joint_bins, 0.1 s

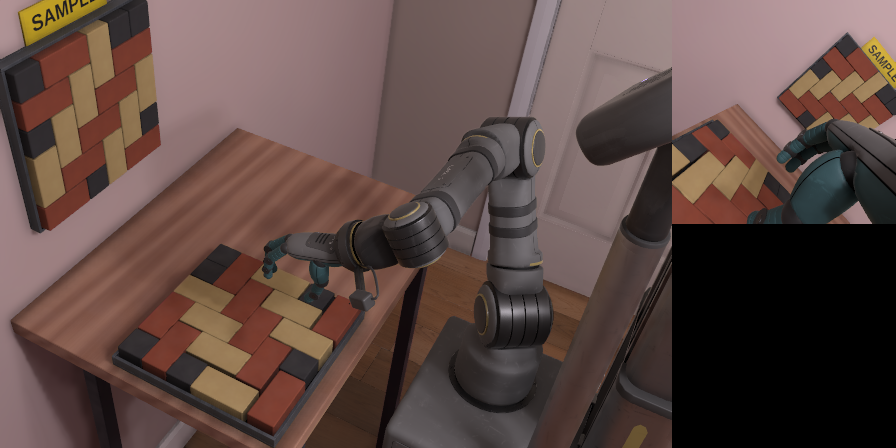R joints 55 33 139 113 -75 88 86, 328 240 189, 29 2 -96, 96 2 29, 50, tips 13 8 105, 18 70 105, 4 71 106. Torso joints 358. Base. Camera -24 886 940, 31 -69 -66, -88 -47 7

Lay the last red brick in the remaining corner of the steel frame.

done
